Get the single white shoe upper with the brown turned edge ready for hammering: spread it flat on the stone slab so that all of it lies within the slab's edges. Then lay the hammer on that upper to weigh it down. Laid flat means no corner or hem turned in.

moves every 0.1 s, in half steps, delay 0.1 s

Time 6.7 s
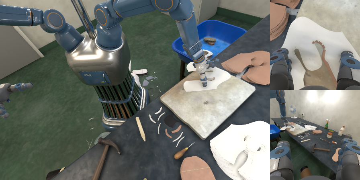C551 R353595332595517473474493404115t500428616i515570617m485570617e311534402 L570672395545588482454505411115t500572615i515429617m485429617e515554394

L510506434
L510506434m498503501
L510506434
L509506436
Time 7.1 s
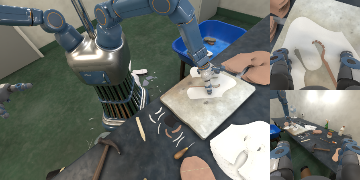C551 R353595332595517473474493404115t500428616i515570617m485570617e311534402 L572672380545588482454505411115t500572616i515429617m485429617e513555391

L509506442
L506506456
L504506473m499503501
L503506486
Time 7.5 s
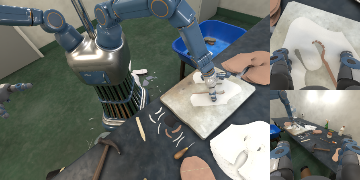C551 R353595331595517473474493404115t500428616i515570617m485570617e311534402 L574672369545588482454505411115t500572616i515429617m484429617e512557388

hold
Lm500502501
hold
L500504500
L500490500
L500474500
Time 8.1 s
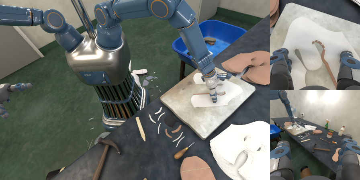C551 R353595331595517473474493404115t500428616i515570617m485570617e311534402 L574672368545588482454505411115t500571616i515429617m485430617e512558388

L500476500t500501500m500501500
Lm500499500
hold
hold
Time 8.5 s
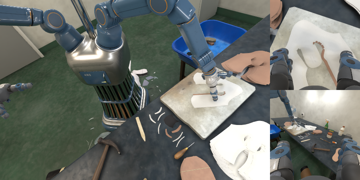C551 R353595331595517473474493404115t500428616i515570617m485570617e311534402 L574668368545588482454505411115t500572616i515429617m484431618e512554389

L500488500t500495500i500506500m500506499
L498472499t500489500i500511500m500512500
L489448495t500488500i500512500
L477428493t500489499i500510499m500510499
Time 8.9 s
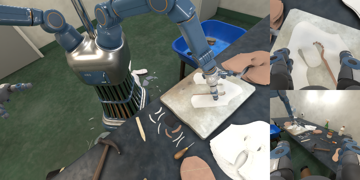C551 R353595331595517473474493404115t500428616i515570617m485570617e311534402 L574665368545588482454505411110t500568617i515435618m484435618e511552390

L459422484500504500500t500490499i500510499m500510499
L440430477502508501500t500489500i500511500m500511500
L423454471501514503500t500488500i500512500m500511500
L410478465503520504500t500488500i500512500m500512500
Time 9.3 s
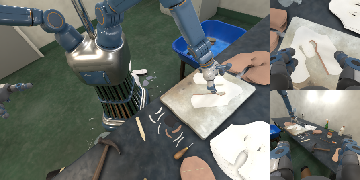C551 R353595331595517473474493404115t500428616i515570617m485570617e311534402 L565650365544588481451506413085t500555616i515447617m484447617e503537390

L405490462503524504500t500488500i500512500m500512500e441474466
L405494462503524504500t500488500i500512500m500512500e439478465
L402496463503524504500t500488500i500512500m500512500e443480472
L404494464501524503500t500495500i500504500m500504500e444482477
